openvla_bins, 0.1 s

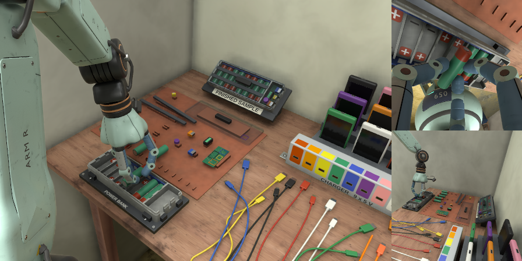R -127 91 768, 16 86 48, 76 21 -62, 19, tips 0 -19 147, 14 10 146, -13 10 146. Camera 608, 4 -78 -62

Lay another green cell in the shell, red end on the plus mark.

128 130 129 128 128 128 8 128 128 128 128 128 128 128 128 128
